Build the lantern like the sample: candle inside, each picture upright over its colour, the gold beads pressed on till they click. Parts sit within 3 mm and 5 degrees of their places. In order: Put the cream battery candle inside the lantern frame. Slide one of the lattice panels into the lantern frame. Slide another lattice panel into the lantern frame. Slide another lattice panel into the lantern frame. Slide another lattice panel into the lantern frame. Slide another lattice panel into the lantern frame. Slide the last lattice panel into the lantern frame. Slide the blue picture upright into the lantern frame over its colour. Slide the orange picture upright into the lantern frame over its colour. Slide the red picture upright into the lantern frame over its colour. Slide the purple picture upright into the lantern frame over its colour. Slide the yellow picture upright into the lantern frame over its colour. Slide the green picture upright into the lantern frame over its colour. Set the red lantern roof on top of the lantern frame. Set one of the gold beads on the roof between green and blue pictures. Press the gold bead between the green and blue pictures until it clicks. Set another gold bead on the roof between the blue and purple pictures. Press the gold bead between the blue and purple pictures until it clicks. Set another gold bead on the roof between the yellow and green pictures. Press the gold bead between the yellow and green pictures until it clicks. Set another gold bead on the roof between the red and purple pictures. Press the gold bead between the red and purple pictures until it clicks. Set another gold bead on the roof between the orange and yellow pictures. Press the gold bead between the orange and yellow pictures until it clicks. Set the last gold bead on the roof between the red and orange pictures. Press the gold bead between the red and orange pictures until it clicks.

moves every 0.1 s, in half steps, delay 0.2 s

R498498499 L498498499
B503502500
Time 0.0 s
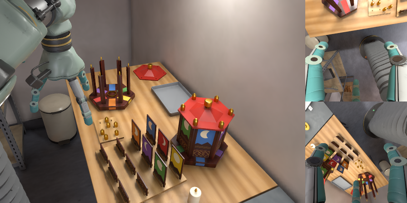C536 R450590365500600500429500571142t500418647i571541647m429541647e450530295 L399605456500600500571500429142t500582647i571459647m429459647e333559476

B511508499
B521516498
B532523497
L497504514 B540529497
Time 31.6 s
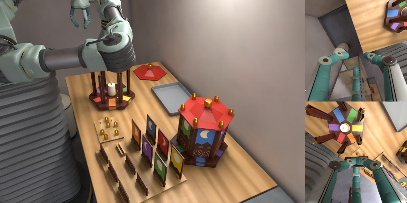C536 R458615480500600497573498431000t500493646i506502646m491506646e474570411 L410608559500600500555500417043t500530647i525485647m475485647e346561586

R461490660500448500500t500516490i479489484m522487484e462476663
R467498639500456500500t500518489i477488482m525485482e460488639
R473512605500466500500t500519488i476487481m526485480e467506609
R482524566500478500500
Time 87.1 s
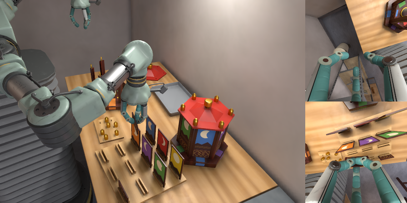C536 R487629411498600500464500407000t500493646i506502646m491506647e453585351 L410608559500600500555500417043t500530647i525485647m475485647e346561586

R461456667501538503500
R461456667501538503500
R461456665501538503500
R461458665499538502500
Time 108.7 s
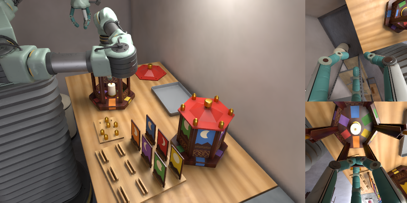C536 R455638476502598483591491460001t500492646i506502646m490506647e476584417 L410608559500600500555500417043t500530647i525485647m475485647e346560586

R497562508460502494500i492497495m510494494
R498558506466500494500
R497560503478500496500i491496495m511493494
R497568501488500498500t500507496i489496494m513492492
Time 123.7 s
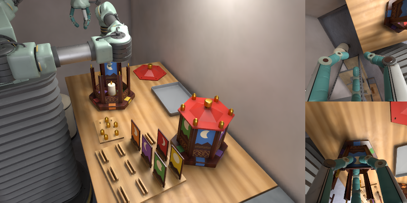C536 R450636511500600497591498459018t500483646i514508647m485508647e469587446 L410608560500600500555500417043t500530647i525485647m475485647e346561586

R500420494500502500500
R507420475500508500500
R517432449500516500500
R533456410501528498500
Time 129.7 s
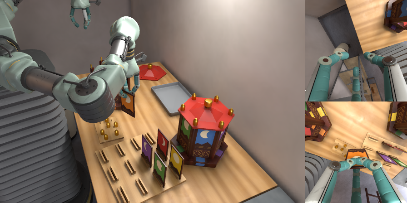C536 R476623436501600499542499409000t500493646i506502645m491506647e466584370 L410608559500600500555500417043t500530647i525485647m475485647e346561586

R429408625497432501500
R431406626497434501500
R434416618499436502500
R439428610499442502500
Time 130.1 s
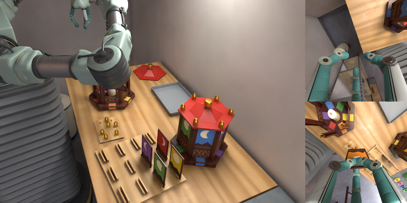C536 R464606459501600497576497435000t500493646i506502645m491506647e473572392 L410608559500600500555500417043t500530647i525485647m475485647e346561586

R449456588499452502500
R464488564499464502500
R478514537499478502500
R489526517
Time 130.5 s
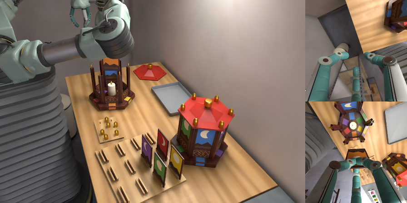C536 R457599473501600497590498456000t500493646i506502645m491506647e472563410 L410608560500600500555500417043t500530647i525485647m475485647e346561586

R494526504e508530513
R498518499e506524506
hold
R498502499
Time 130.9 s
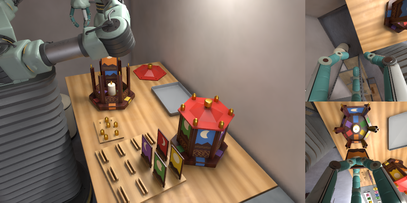C536 R455604475500600496592498460000t500493646i506502645m491506647e473566413 L410608559500600500555500417043t500530647i525485647m475485647e346561586

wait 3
R499498497
hold
R499498496
R500498494
hold
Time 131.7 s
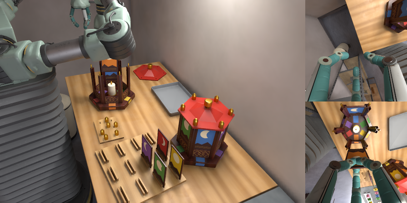C536 R455604475500600497592498460000t500493646i506502645m491506647e474567413 L410608559500600500555500417043t500530647i525485647m475485647e346561586

hold
hold
hold
R494506498501502496500
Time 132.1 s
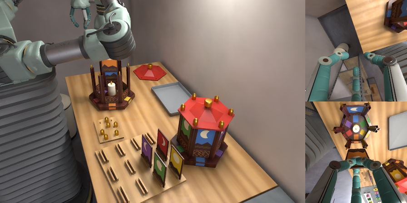C536 R456604475500600497592498460000t500493646i506502645m491506647e474567413 L410608559500600500555500417043t500530647i525485647m475485647e346561586

R492514499
R492522499501502496500
R494524498
R496524499
R499522497
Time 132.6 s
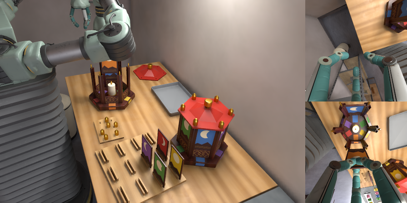C536 R455607475502600497591497459000t500493646i506502645m491506647e474569413 L410608559500600500555500417043t500530647i525485647m475485647e346561586

R499514497
hold
hold
hold
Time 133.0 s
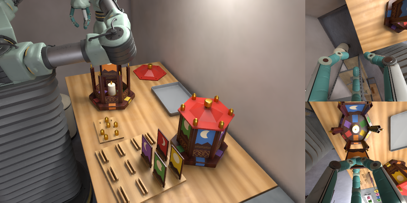C536 R455611475502600497591497459000t500493646i506502645m491506647e475571412 L410608559500600500555500417043t500530647i525485647m475485647e346561586

R498510499
R498526499
R498550499
R499568497
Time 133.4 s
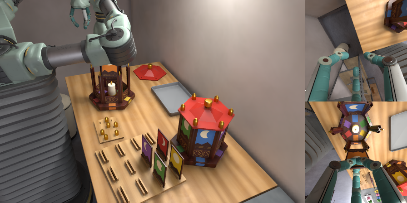C536 R455613475502600497591497459000t500493646i506502645m491506647e475572413 L410608559500600500555500417043t500530647i525485647m475485647e346561586

R499582497
R499588497
R497584497e504566499
R497574497e503558497
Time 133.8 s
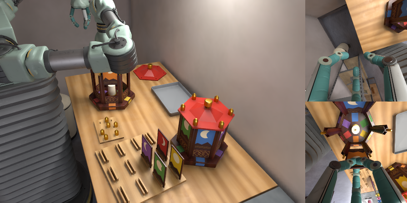C536 R455626475502600497591497459000t500493646i506502645m491506647e476581412 L410608559500600500555500417043t500530647i525485647m475485647e346561586

R497556497e503546499
R499540497t500515491i481490486m521487485e500532500
R499522497t500505497i493496496m507495496
Rt500499500i501500500m499500500
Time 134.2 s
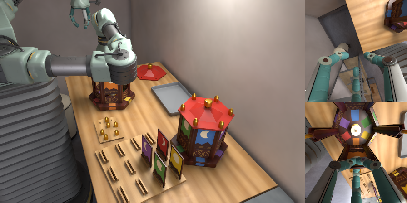C536 R455635475502600497591497459000t500493646i506502645m491506647e476589411 L410608560500600500555500417043t500530647i525485647m475485647e346561586

Rt500498500i502501500m498501500
Rt500497500i503502500m498502500
Rt500497500i503503500m497502500
Rt500493500i506505500m495503499
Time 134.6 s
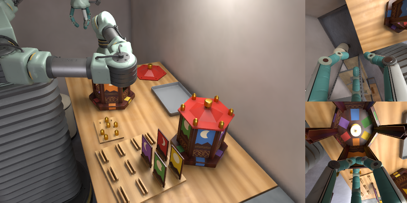C536 R455637475502600497591497459006t500490646i509503646m489507647e476590411 L410608560500600500555500417043t500530647i525485647m475485647e346561586

Rt500493500i506506501m497501500
Rt500495500i504504501
Rt500499500
hold
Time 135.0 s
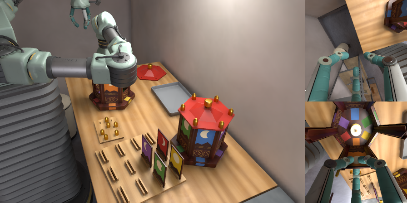C536 R455637475502600497591497459018t500483646i514508646m485509647e476590411 L410608559500600500555500417043t500530647i525485647m475485647e346561586

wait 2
R498484499
R498468499
R498438499
R499418497501502498500
R503418492501510498500
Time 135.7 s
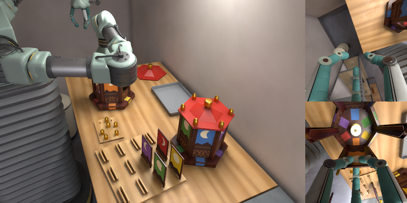C536 R455634475502600497591497459017t500484646i514508647m485508647e476587411 L410608559500600500555500417043t500530647i525485647m475485647e346561586

R507434486501522498500
R516460474500540500500
R524480464503554499500
R531494456503566499500e500520460
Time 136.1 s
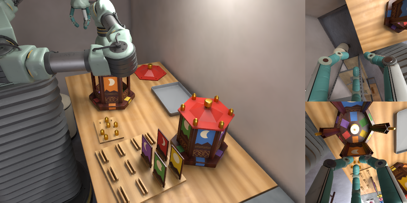C536 R456622473503600497586496450017t500484646i514508647m485508647e476579410 L410608560500600500555500417043t500530647i525485647m475485647e346561586

R534500453503574499500e499526455
R535502451501578498500
R535502451501580498500
R535502451501580498500
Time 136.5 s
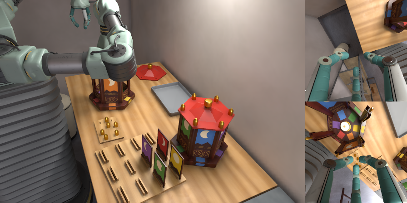C536 R462621466502600498560497420017t500484646i514508647m485508647e476582402 L410607559500600500555500417043t500530647i525485647m475485647e346561586

R535502451503580499500e491504443
R536502449503580499500e489504447
R536502449501580498500
R536500449501580498500e488502451
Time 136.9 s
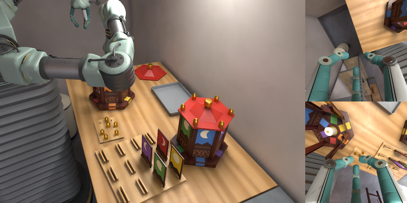C536 R467622459502600497525497403017t500484646i514508647m485508647e474584393 L410608559500600500555500417043t500530647i525485647m475485647e346561586

R535502451501580498500e487500453
R535502451501580498500e487508453
R535502451501580498500e487508459
R535502451501580498500e486506457
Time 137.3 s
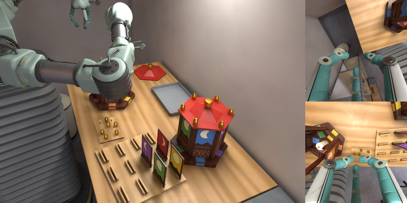C536 R474623450501600497474498403017t500484646i514508647m485508647e472584385 L410607559500600500555500417043t500530647i525485647m475485647e346561586

R535502451501580498500e485502458
R535500451503580499500
R535502451503580499500
R535502451501580498500
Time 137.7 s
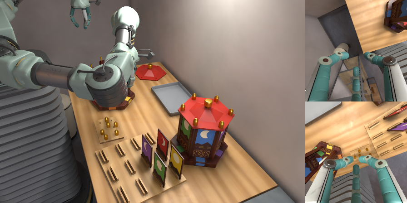C536 R480623442501600498434499425017t500484646i514508647m485508647e470585377 L410607559500600500555500417043t500530647i525485647m475485647e346561586

R535502451501580498500e484502467
R535500451501580498500
R534500453501580498500
R535500451501580498500
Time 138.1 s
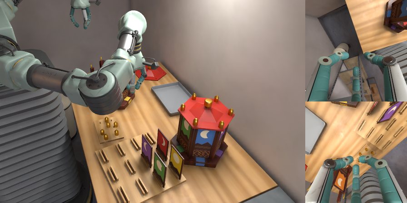C536 R485624435500600498410499456017t500484646i514508647m485508647e467586371 L410608559500600500555500417043t500530647i525485647m475485647e346561586

R535502451501580498500
R535502451501580498500e485502476
R534502453500580500500e489502479
R534500453500580500500e488500481
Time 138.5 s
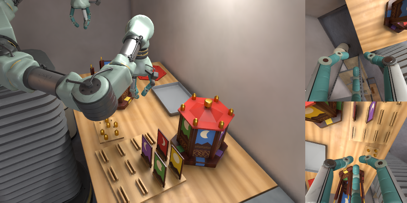C536 R492625427500600499400500500017t500484646i514508647m485508647e464587366 L410607559500600500555500417043t500530647i525485647m475485647e346561586

R534500453500580500500
R535502451501580498500
R535500451501580498500
R535500451501580498500
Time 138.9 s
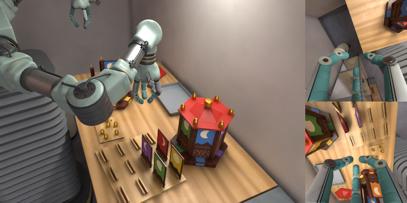C536 R498625420499600499410500544017t500484646i514508647m485508647e462587363 L410608559500600500555500417043t500530647i525485647m475485647e346561586

R535502451500580500500e491498490
R535502451500580500500
R534500453500580500500
R532500452500580500500
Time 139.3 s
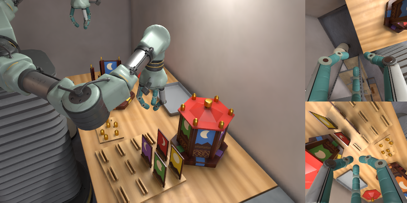C536 R504626412499600500438500579017t500484646i514508647m485508647e460588360 L410607559500600500555500417043t500530647i525485647m475485647e346561586

R532502454501578498500
R528504459501568498500
R522510468500556500500e499502497 Le504502499
R514522479500536500500
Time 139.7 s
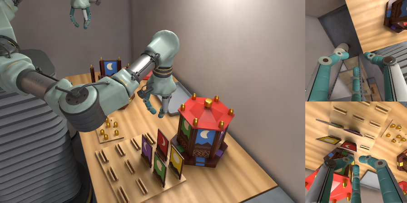C536 R510627403500600500483500599017t500484646i514508647m485508647e459588358 L410607559500600500555500417043t500530647i525485647m475485647e346561586

R506534489500520500500
R501536496
R498528499500504500500
R498514499
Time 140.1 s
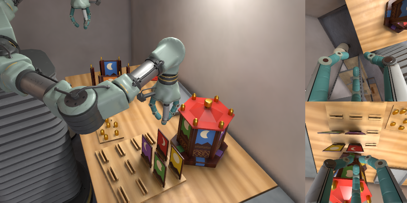C536 R513631400499600500499500600017t500484646i514508647m485508647e459590358 L410607559500600500555500417043t500530647i525485647m475485647e346561586

hold
hold
hold
hold
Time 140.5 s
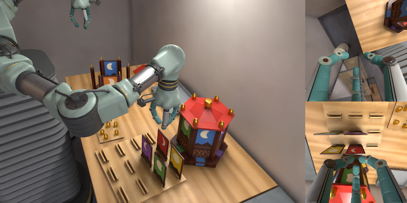C536 R513634400499600500501500600017t500484646i514508647m485508647e459591357 L410607559500600500555500417043t500530647i525485647m475485647e346561586

hold
R495496502
hold
hold
R495496502
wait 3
R497500501
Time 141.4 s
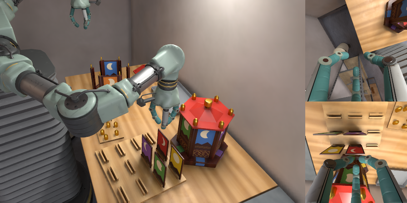C536 R512634401499600500501500600017t500484646i514508647m485508647e459591357 L410607559500600500555500417043t500530647i525485647m475485647e346561586

R497504501
R497512501
R497518501
R498518499
R496512499
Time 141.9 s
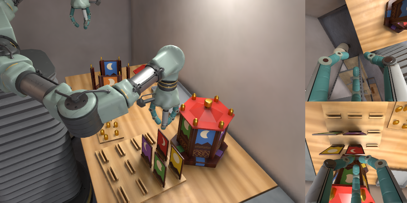C536 R512636401499600500501500600017t500484646i514508647m485508647e459591357 L410607559500600500555500417043t500530647i525485647m475485647e346561586

hold
R496500501
hold
hold
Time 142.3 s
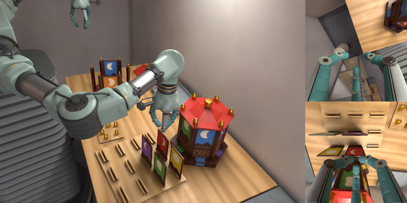C536 R512638400499600500500500600017t500484646i514508647m485508647e458592357 L410607559500600500555500417043t500530647i525485647m475485647e346561586

R498506499
R498516499501500498500
R497532497
R498544495499500497500
R498550495
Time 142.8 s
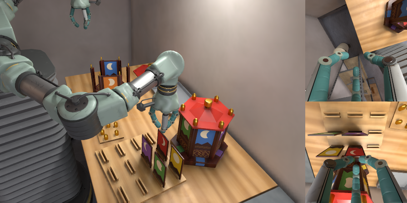C536 R512640400500600501500499600017t500484646i514508647m485508647e458593357 L410607559500600500555500417043t500530647i525485647m475485647e346561586

R497548497t500503501i496498500m504497500
R496540499t500504501m505497500
R496530501t500505500i495497500m505497499
Rt500506500i495497500m506497500
